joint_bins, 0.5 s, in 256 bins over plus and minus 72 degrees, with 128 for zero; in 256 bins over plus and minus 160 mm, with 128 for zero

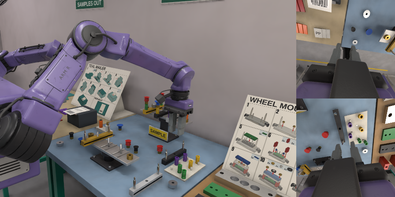R joints 142 -11 -22 81 46 -80 1, 568 -303 136, -1 0 -100, 1 -100 0, 28. L joints 118 59 90 128 -21 -123 116, 354 176 184, 1 -1 -100, 3 -100 1, 28. Torso joints 675. Base. Camera -80 -779 477, 69 67 -27, 70 -71 4

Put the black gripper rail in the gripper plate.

117 128 131 123 125 137 129 76 126 133 127 131 126 128 126 76 129 128 128 128
